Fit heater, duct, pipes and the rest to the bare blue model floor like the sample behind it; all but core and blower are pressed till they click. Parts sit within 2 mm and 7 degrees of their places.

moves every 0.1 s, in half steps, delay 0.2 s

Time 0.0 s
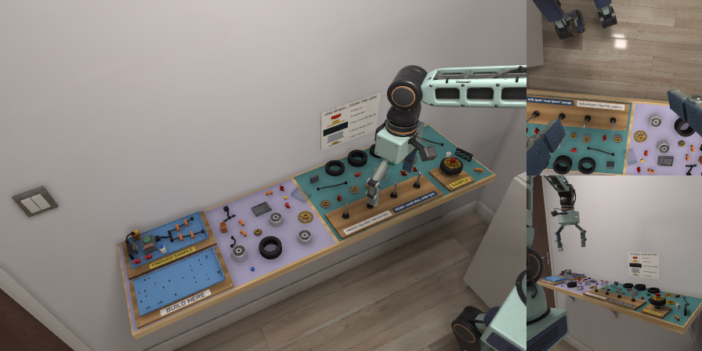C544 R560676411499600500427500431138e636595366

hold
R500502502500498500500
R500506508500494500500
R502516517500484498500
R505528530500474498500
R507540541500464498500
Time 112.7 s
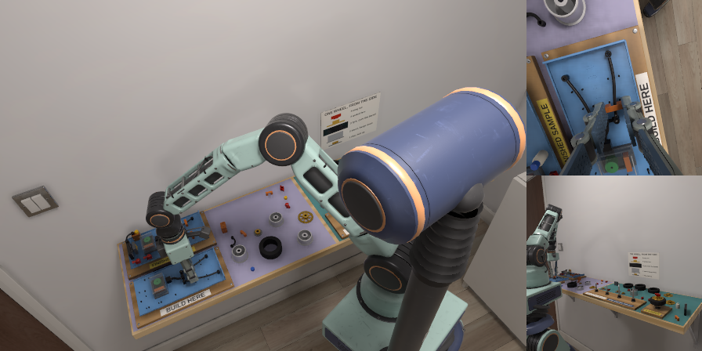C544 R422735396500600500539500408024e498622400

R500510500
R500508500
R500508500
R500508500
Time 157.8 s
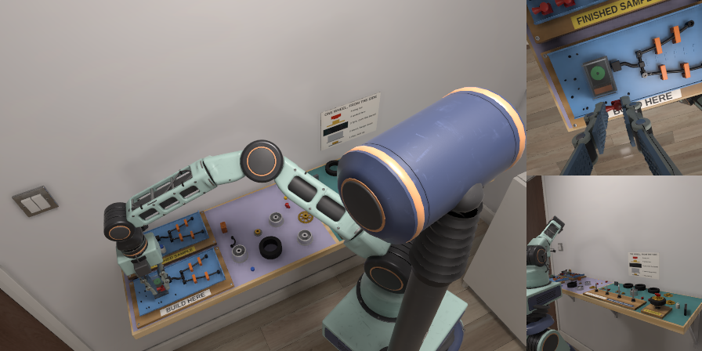C544 R400730380501600500592499539022e483642401

hold
R498502500
hold
hold
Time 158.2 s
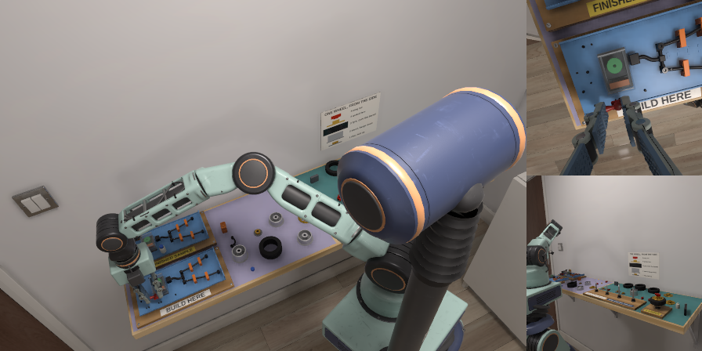C544 R397732379500600500592500539022e481644399

R502500500
R502500499
R503504495
R503516497
R502528499
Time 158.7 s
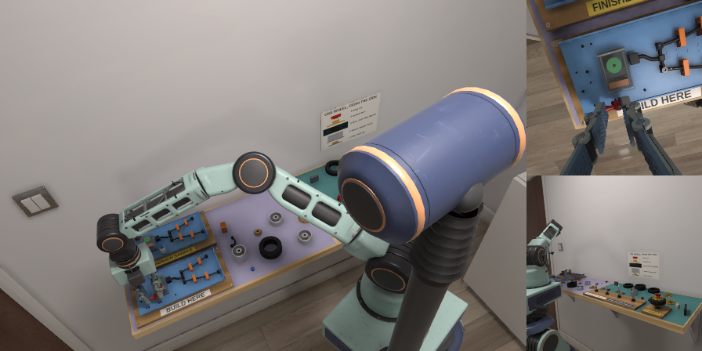C544 R398733378500600500592500539022e481644399

R500528500
R500518500
R500510500
R502506500
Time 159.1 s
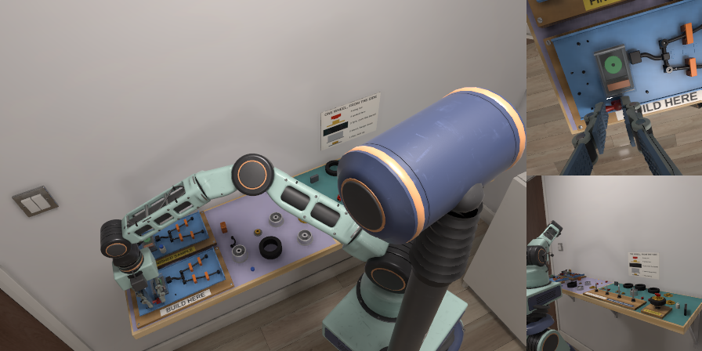C544 R398738378500600500592500539022e480646400

R502504500
R504500501
R501500502
R497500503
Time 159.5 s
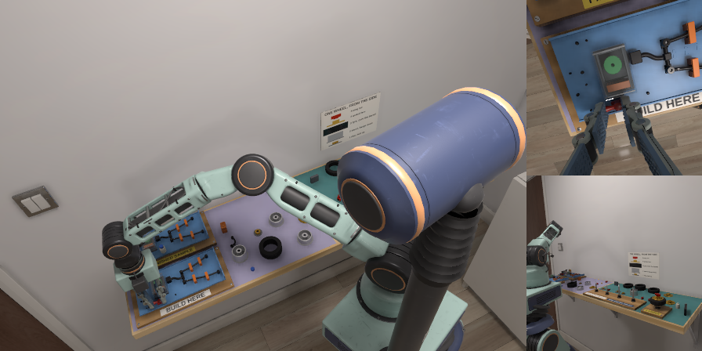C544 R398739378500600500592500539022e480645400

R496500501
R497500495
R501504496
R502510499
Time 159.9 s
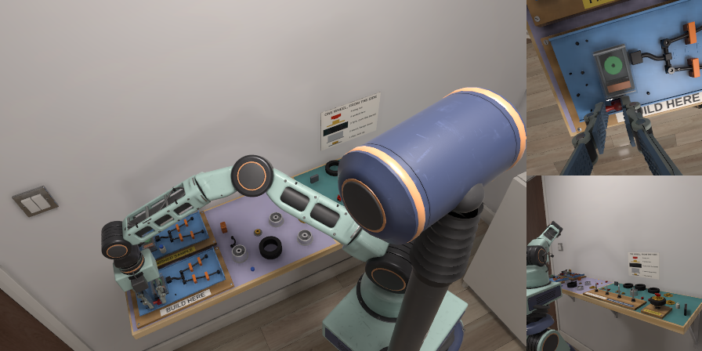C544 R398739378501600500592499539022e480646399

R502516500
R502522500
hold
hold
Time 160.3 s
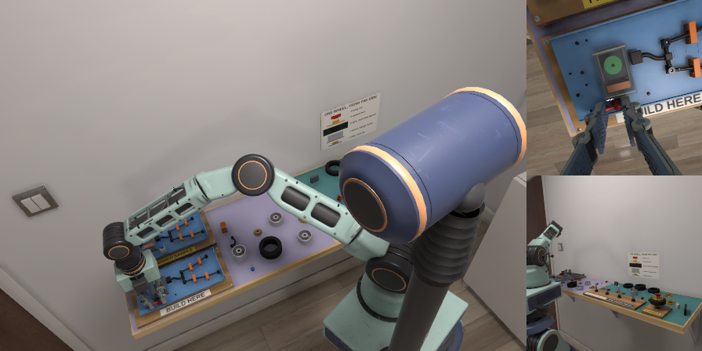C544 R398739378500600500592500539022e480646400

R500514500
R500510500
R500508500
hold
hold
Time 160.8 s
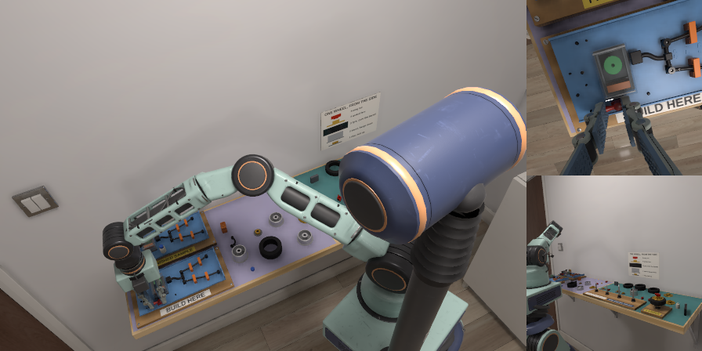C544 R398739378500600500592500539022e480646400

R500502500500500500500
hold
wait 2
R498502500500500500510
R498502500500500500509
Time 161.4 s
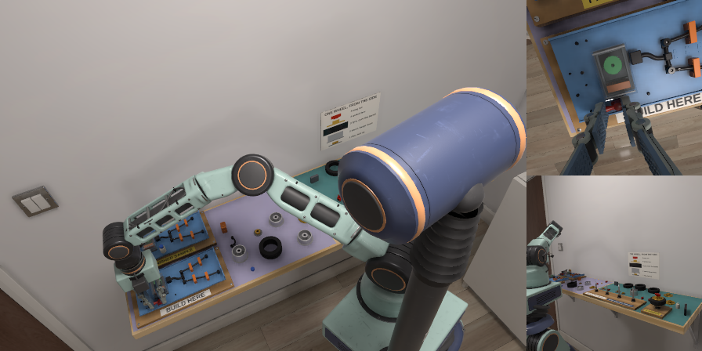C544 R398739378500600500592500539022e480646400

hold
hold
R502490500
R502470500
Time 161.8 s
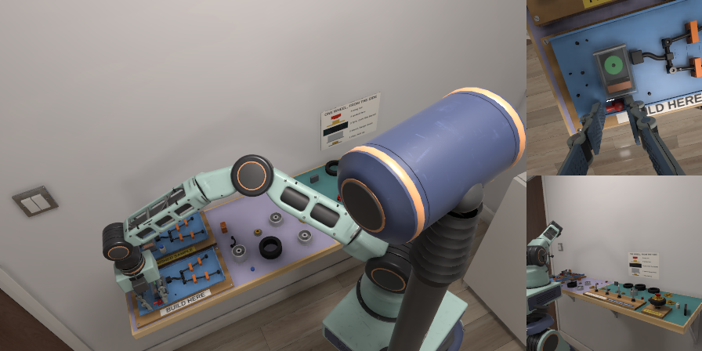C544 R398740378500600500592500539031e480646400

R505444503
R512422511
R530422530500510498500
R560450558500536498500
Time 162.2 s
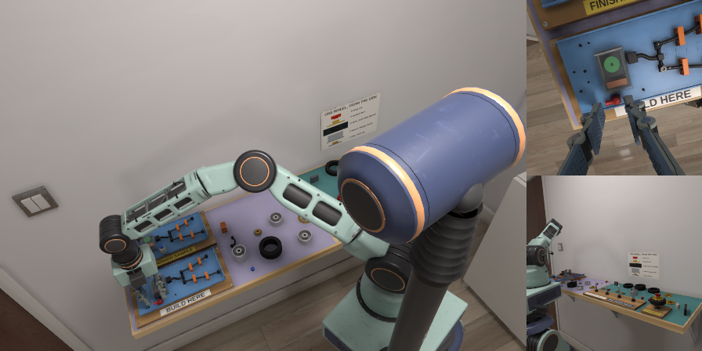C544 R399729379500600500592500539031e483640400

R582482577498558500500
R587496583498570500500
R584500580500574498500e574452528
R577502574500576498500
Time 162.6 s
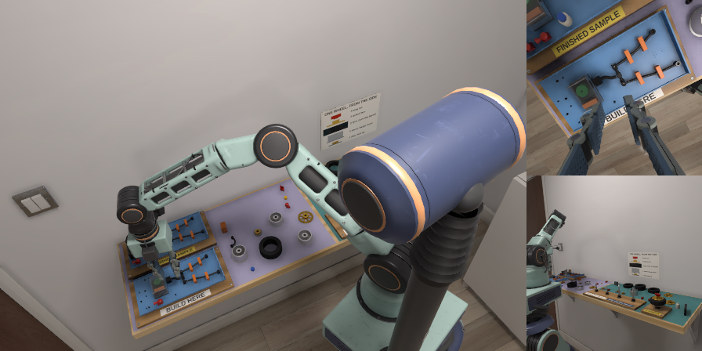C544 R414722394499600499600501502031e498627407

R574504569500576498500
R571504566500576498500
R569506564500576498500
R567506565500576500500
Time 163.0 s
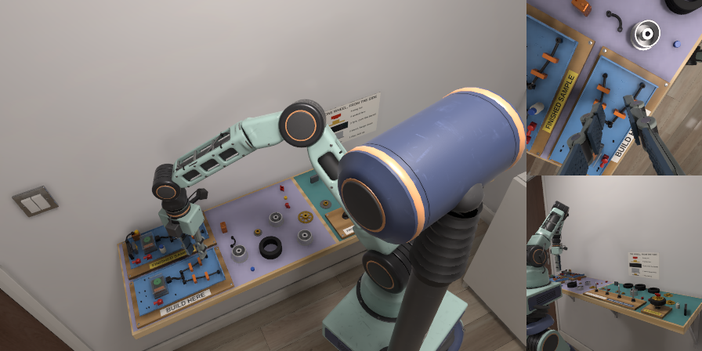C544 R430722409500600500585500447031e512618409

R565506563500576500500
R564504560500574498500
R562506560500574498500
R562506560500574498500
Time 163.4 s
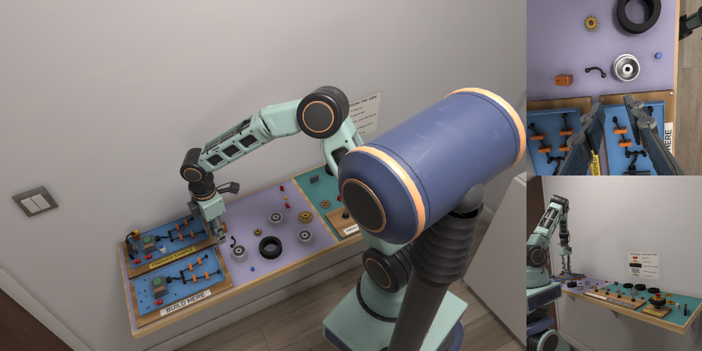C544 R445724424499600500542500409031e521612407

R568508561500576498500
R565508563502576500500
R568508561500576500500
R569508566500576498500
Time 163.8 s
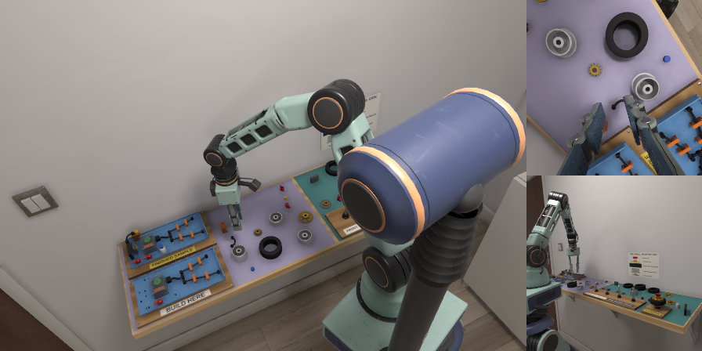C544 R459725437499600500487500401031e527608405

R572512569500576498500
R573514571500574498500e521500513
R580514577500572498500e522504520
R582516579500568500500e520506521
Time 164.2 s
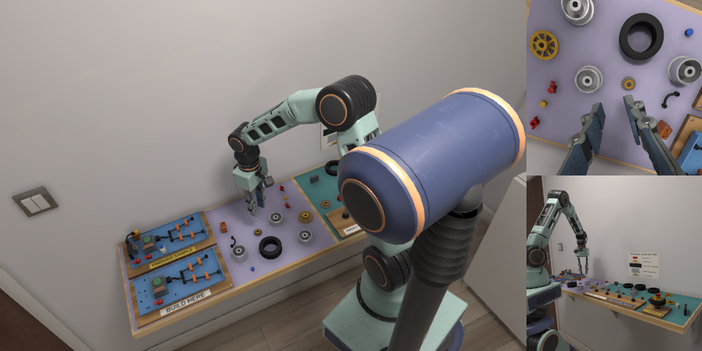C544 R475728452500600500434500424031e531608407

R575520572502556500500e517508523
R559522555502534499500
R537518536500514498500
R515508516
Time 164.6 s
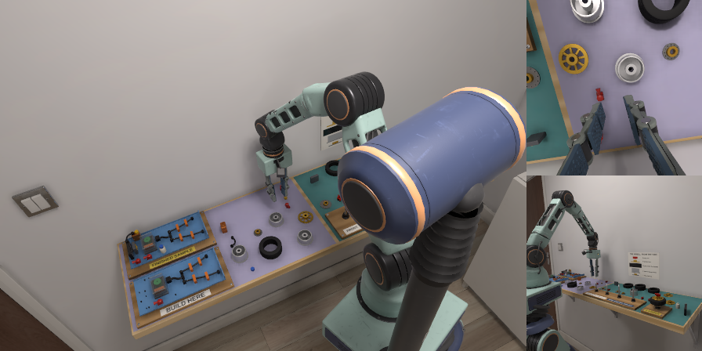C544 R491732467500600500410500457031e535610412

R503502503
hold
hold
R500500500
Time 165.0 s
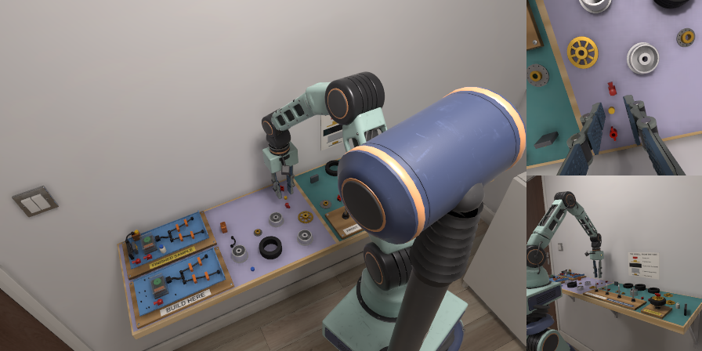C544 R492733469500600500409500458031e535611413

R500500500500500500492
R503512495
R507526489
R505538489
R504546491
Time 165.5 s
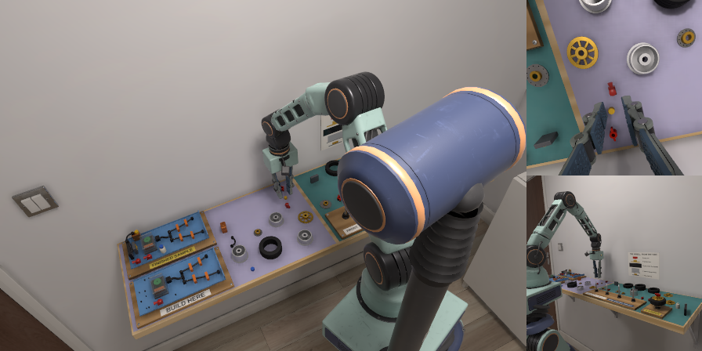C544 R493735469500600500409500458023e535611414

R501542494
R500532498
R500518500
hold
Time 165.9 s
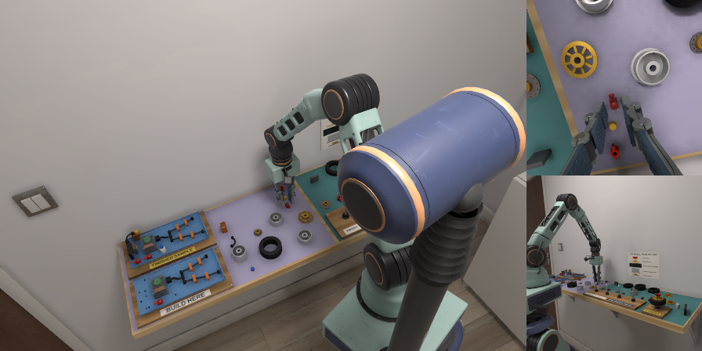C544 R494743467500600500409500458023e533614417

hold
hold
R500500500500500500477
hold
hold
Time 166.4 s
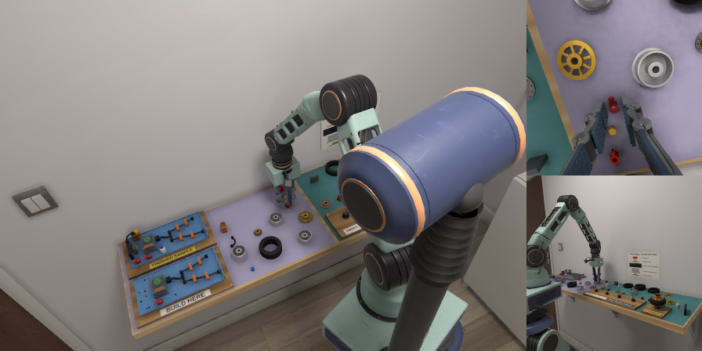C544 R494745467500600500409500458023e533614417

hold
hold
hold
R500490500
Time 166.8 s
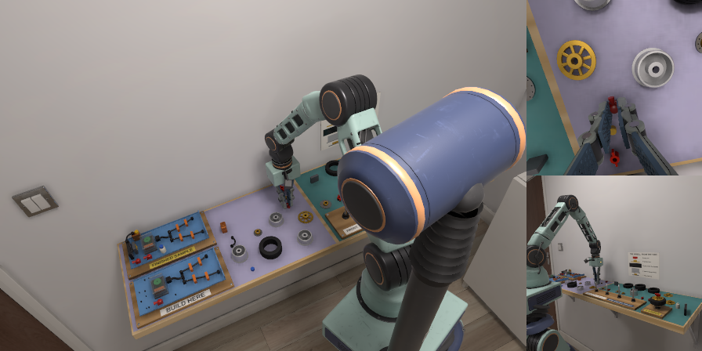C544 R494745467500600500409500458011e533614417

R500466500
R500436500
R500406502
R486404488500504500500
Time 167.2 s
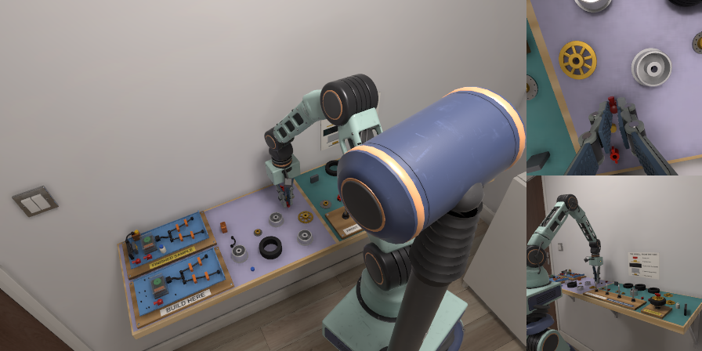C544 R494740467500600500409500458010e535611413

R453434458500512500500
R422466432500520500500
R410486421500528498500
R408492418498536500500
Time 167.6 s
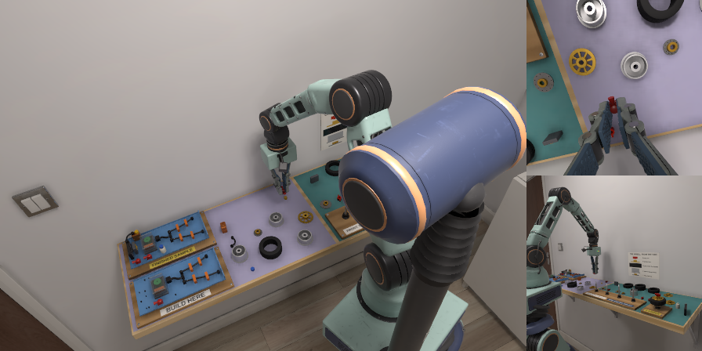C544 R487723461500600501407500464010e534605403

R408496418498542500500
R408498420500544500500
R406500420500546502500
R410500421500548502500e461510482
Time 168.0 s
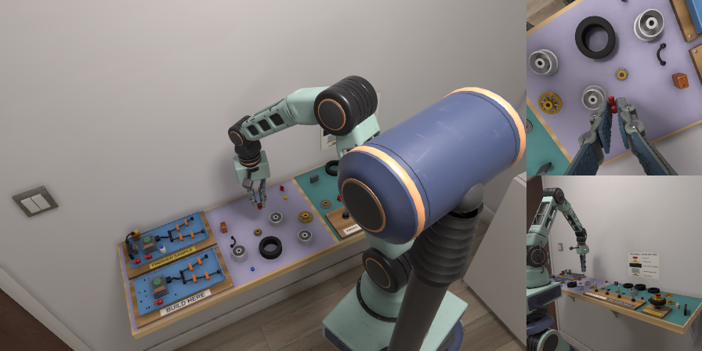C544 R467721443501600500400501491010e525605397

R410500421500550502500e457514483
R410502421500552500500e450516478
R408502420500552500500e444518474
R408504420502552500500e444522474
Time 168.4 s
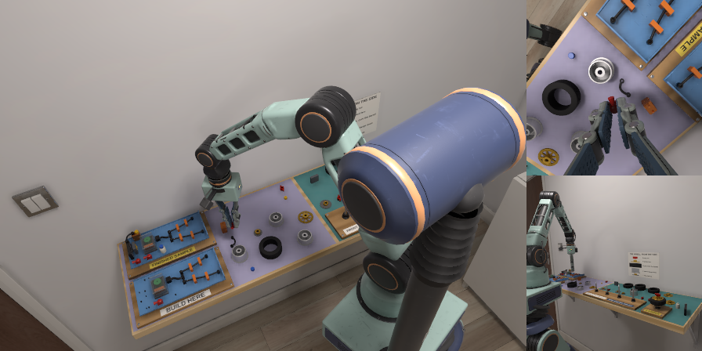C544 R447721426501600500404501527010e514608393

R410504421501550502500e443526472
R408506420500550502500
R410506421500548502500
R410508421501546502500
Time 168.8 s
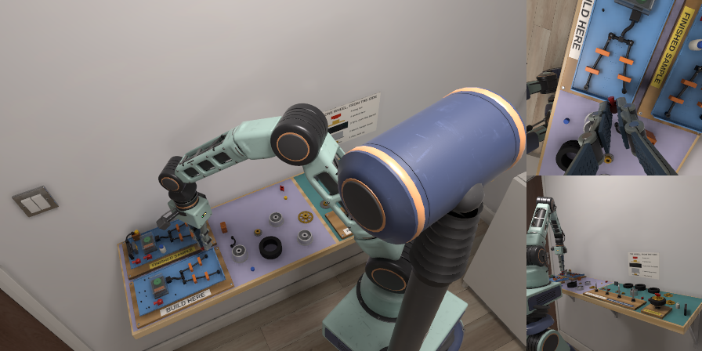C544 R427722408501600500421501561010e501614386

R408508420501542502500
R408510420500540502500
R408512420500536502500
R416522429500528502500
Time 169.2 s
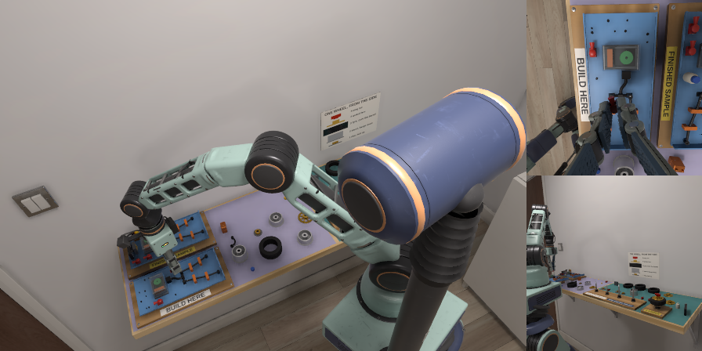C544 R407724390501600500445500584010e487625378

R437540446500516502500
R462554470501506502500
R482552488500502502500
R497540497
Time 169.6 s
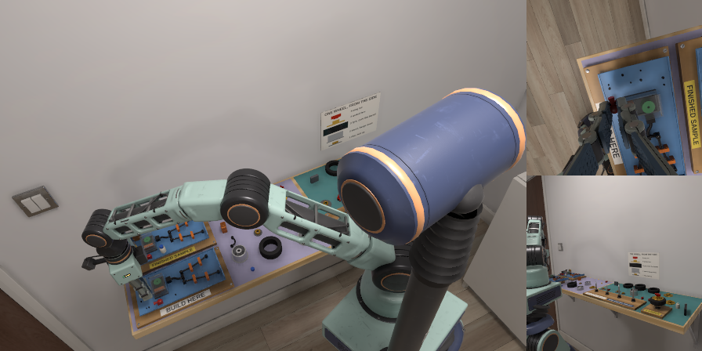C544 R392730376501600500461500592010e476639371

R502520500
hold
hold
hold
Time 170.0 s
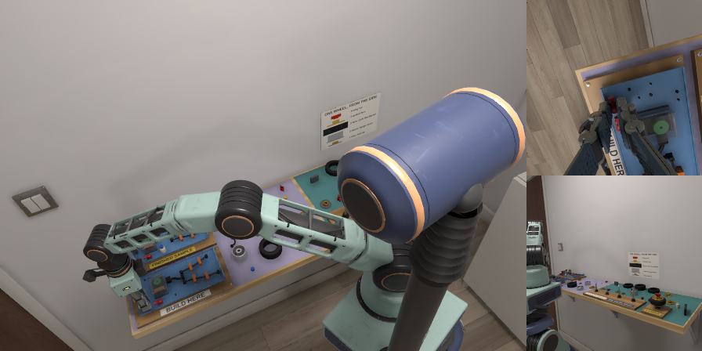C544 R391737375500600499461501592010e475641371

R498502500502502500500
R498504500
R500504500
R500504502
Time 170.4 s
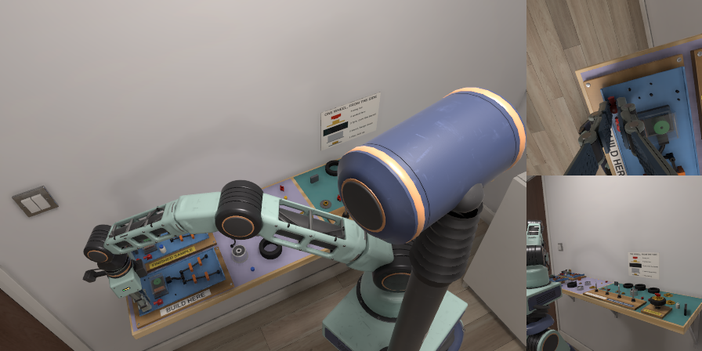C544 R390738375500600500462500593010e474641371

R500506502
R502506500
R504504499
R504502499
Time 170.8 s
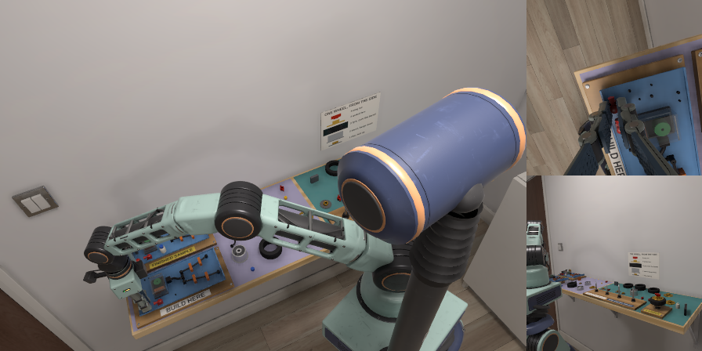C544 R390739375500600500462500593010e474642371

R501502502
R497502505
R496502501
R497502495
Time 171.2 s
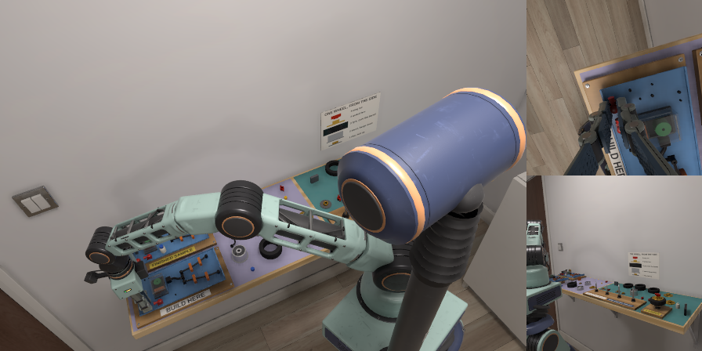C544 R391739375500600500462500592010e474642371

R499506496500500500500
R504512501
R504518501499500498500
R502520500
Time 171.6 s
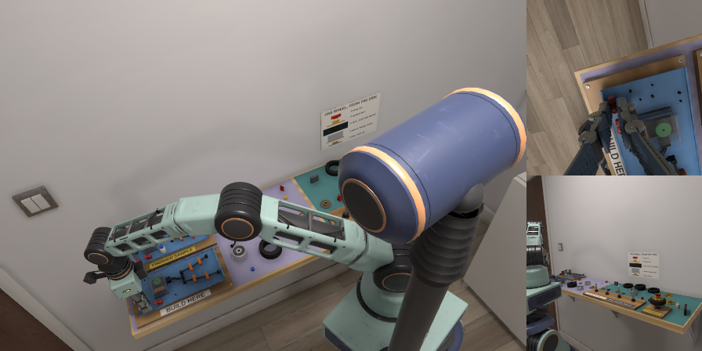C544 R391740375500600500462500593010e474642371

R502518500
hold
R500512500
R500508500
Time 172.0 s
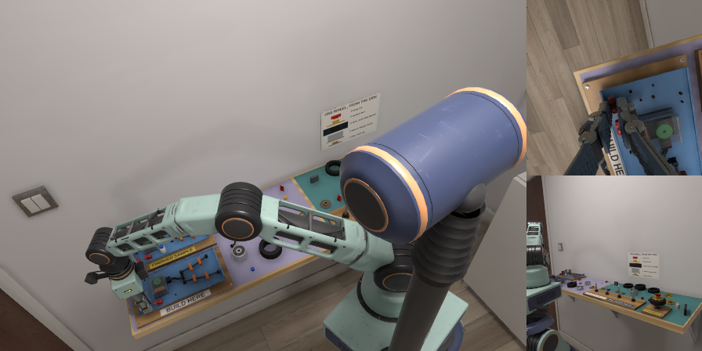C544 R391740375500600500462500593010e474643371

R500506500
hold
hold
R500502500500500500500
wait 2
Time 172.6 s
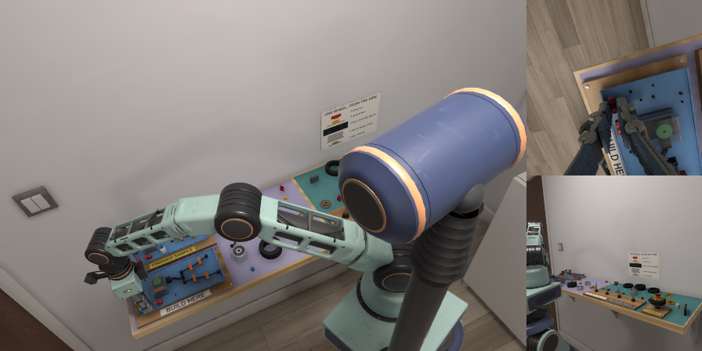C544 R390740375500600500462500593010e474643371

hold
R500500500
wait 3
R500500500500500500510
R500500500500500500509
hold
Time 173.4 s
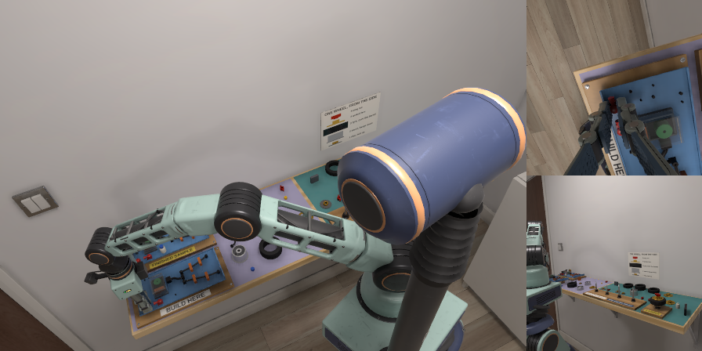C544 R391740375500600500462500593010e474642371

hold
R500494500
R500474500
R503448503
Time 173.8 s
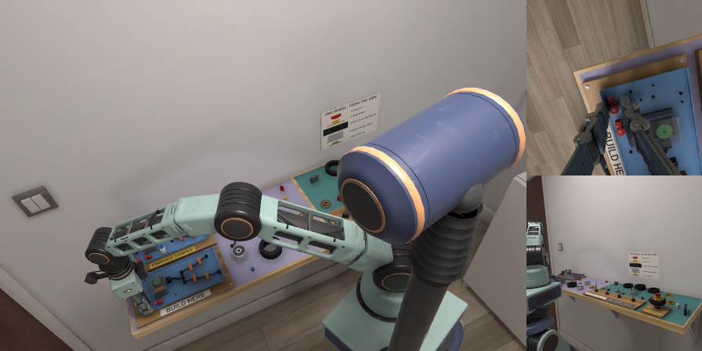C544 R391740375500600500462500593019e474642371

R520426511
R543422525500502498500
R577446541500504498500
R602476553500504500500
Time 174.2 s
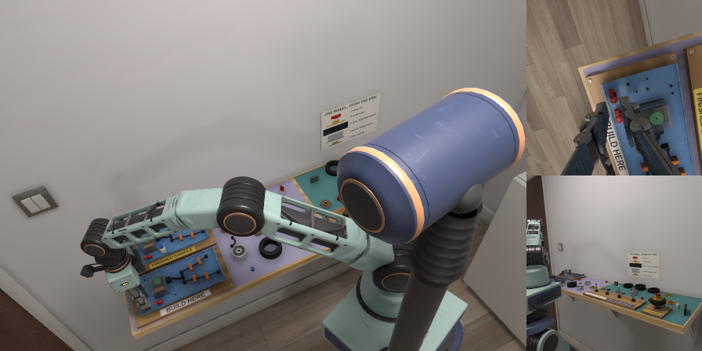C544 R393728377500600500462500593020e480633371

R615488560500506500500
R615490560500508498500
R616494559500510498500
R615494560499510498500
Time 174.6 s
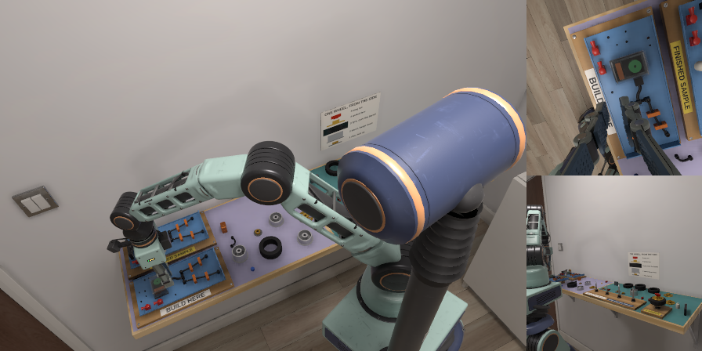C544 R415722389500600500466500594020e497615375

R615494560499510498500
R613496560500510498500
R614496558500510498500
R613496560500510498500
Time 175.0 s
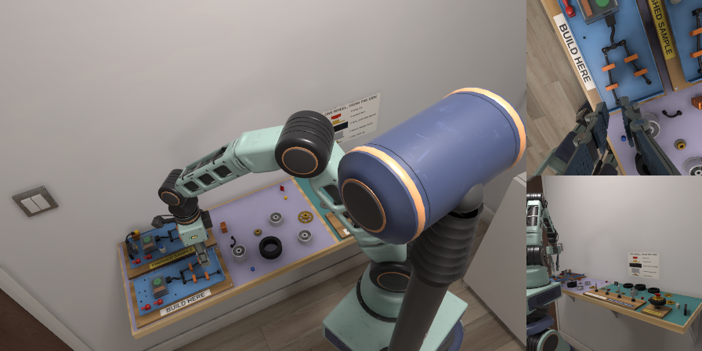C544 R440720402499600500473500596020e514604377

R611496560500512498500
R611496560500512498500
R613498560499512498500
R613498560499512498500
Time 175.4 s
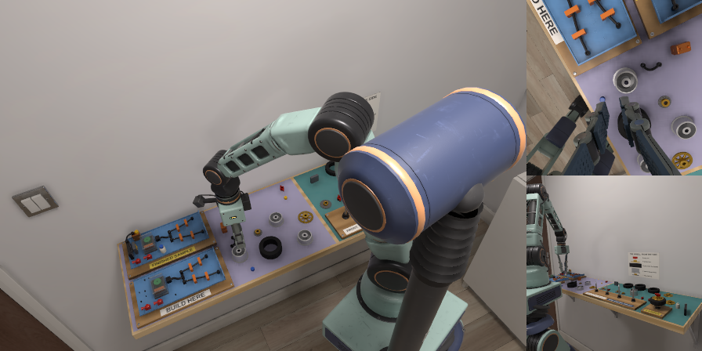C544 R465720415499600500482500598019e528599377

R613498560500512498500
R613498560500512498500
R611498560500512498500
R609498559500512498500
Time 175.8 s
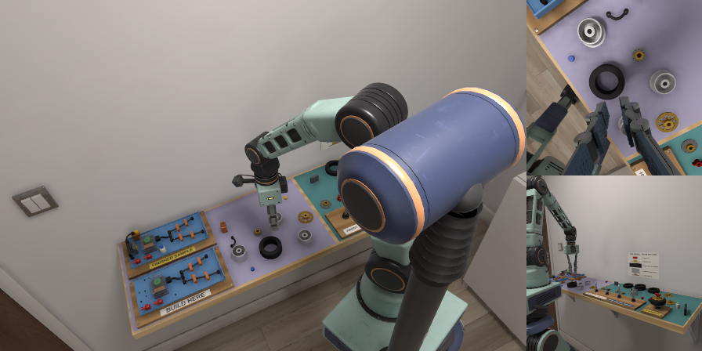C544 R490719429499600500491500600019e539596377

R611498560500514498500
R611498560500514498500
R611500560500512498500
R611500561500512498500
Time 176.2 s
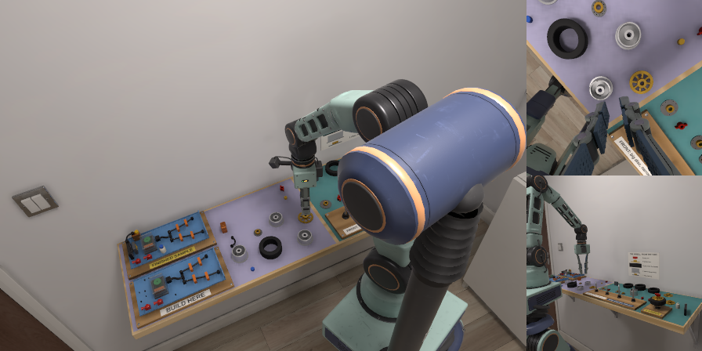C544 R514719442499600499501501600020e544596379

R611500561500512498500
R613500562500512498500
R611500561502512499500
R611500561502512499500
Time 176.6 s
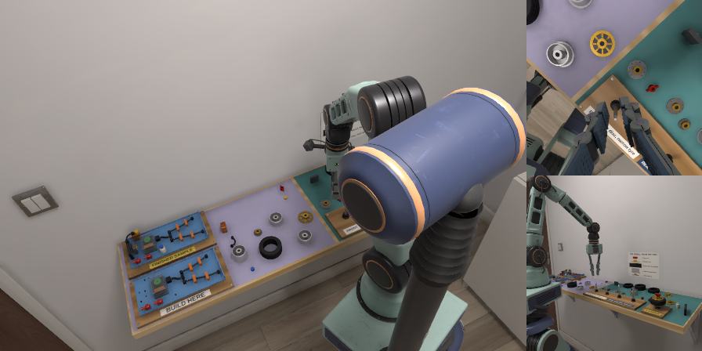C544 R539719455499600499510501600020e544597386

R611500560500512498500
R613500560500512498500e516524563
R613502562502512499500e523528567
R613502562502512499500e526532570
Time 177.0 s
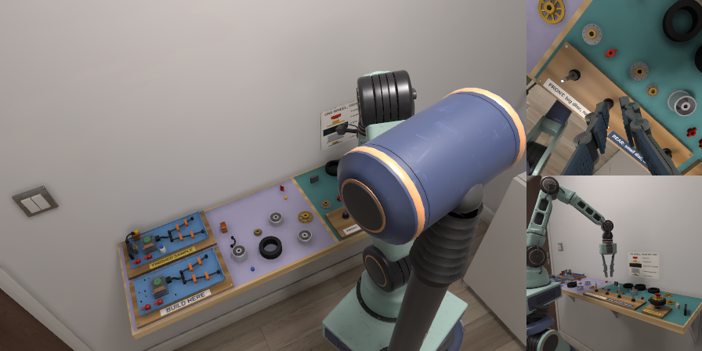C544 R564718469499600499519501598020e546602399

R611502560500512498500
R613502560500510498500
R613502562502510499500
R613502562502510499500
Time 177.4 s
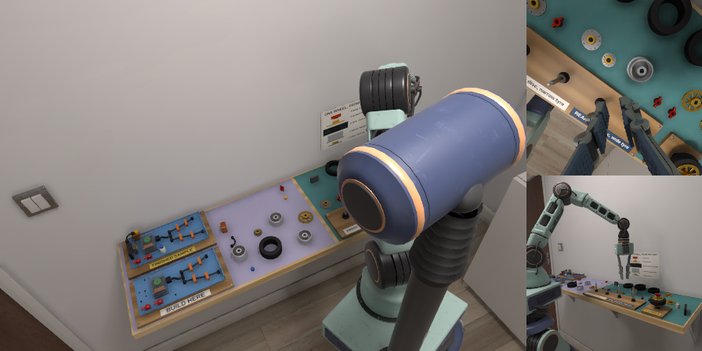C544 R589719482500600499527501596020e553610416

R613504562502510499500
R613506562502508499500
R613506560502506499500
R604508556502506500500
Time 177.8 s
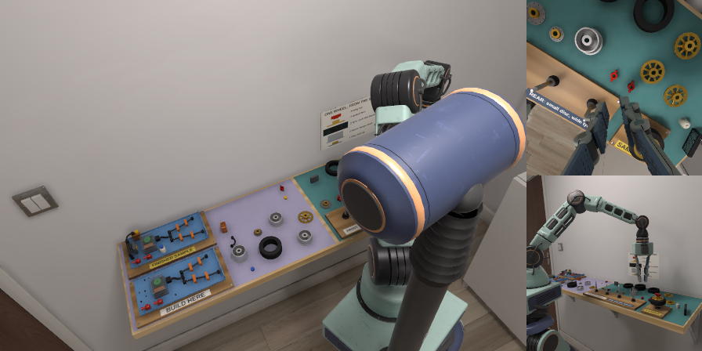C544 R613719495500600499534501594020e566624430

R584510545
R558512532
R527506517
R507500506
